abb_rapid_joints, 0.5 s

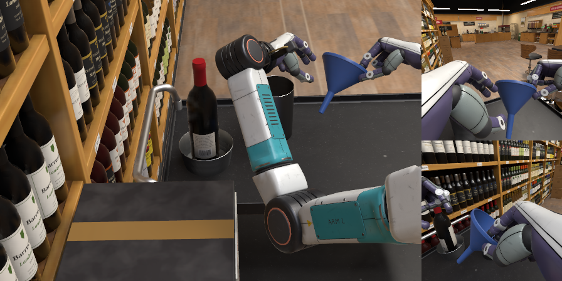R joints 97 10 -117 74 -120 -1 -85, 610 198 196, -12 75 -65, 91 34 23, 0, tips 15 40 122, 24 55 121, 6 54 123, -8 29 64, -17 31 56. L joints 34 29 18 91 68 -86 3, 580 322 234, 17 -66 -73, -96 7 -28, 40, tips 15 -20 122, 24 -75 123, 6 -75 123, -9 -31 78, -19 -32 71. Torso joints 519. Camera -493 470 876, 79 5 -61, 3 -100 -5
T_ROB_R: MoveAbsJ [97.5,10.2,-117.4,74.3,-119.7,-1.4,-84.7], vmax, fine, tool0;
T_ROB_R: g_MoveTo 0.0;
T_ROB_R: Set_thumb [15.3,40.4,122.0];
T_ROB_R: Set_index [23.9,55.0,121.2];
T_ROB_R: Set_middle [6.4,54.2,123.2];
T_ROB_R: Set_ring [-7.7,29.0,64.1];
T_ROB_R: Set_little [-17.0,31.0,56.4];
T_ROB_L: MoveAbsJ [34.5,29.0,17.7,91.2,68.2,-85.5,3.2], vmax, fine, tool0;
T_ROB_L: g_MoveTo 40.4;
T_ROB_L: Set_thumb [14.7,-19.8,122.1];
T_ROB_L: Set_index [23.8,-75.0,122.8];
T_ROB_L: Set_middle [6.1,-75.5,122.7];
T_ROB_L: Set_ring [-8.9,-31.1,78.3];
T_ROB_L: Set_little [-18.6,-31.9,70.8];
Set_torso [518.6];

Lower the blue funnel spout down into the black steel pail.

T_ROB_R: MoveAbsJ [105.5,4.9,-128.6,72.6,-125.3,-7.2,-88.1], vmax, fine, tool0;
T_ROB_R: Set_thumb [18.3,71.5,104.0];
T_ROB_R: Set_index [20.7,42.8,116.4];
T_ROB_R: Set_middle [5.0,37.5,114.1];
T_ROB_R: Set_ring [-7.9,29.3,62.8];
T_ROB_R: Set_little [-16.5,31.0,57.2];
T_ROB_L: MoveAbsJ [38.1,31.1,11.0,91.4,68.4,-86.8,-9.8], vmax, fine, tool0;
T_ROB_L: g_MoveTo 40.5;
T_ROB_L: Set_thumb [14.9,-19.9,122.1];
T_ROB_L: Set_index [23.9,-74.9,123.2];
T_ROB_L: Set_middle [6.2,-75.4,122.7];
T_ROB_L: Set_ring [-8.6,-30.7,77.3];
T_ROB_L: Set_little [-18.1,-32.0,71.0];
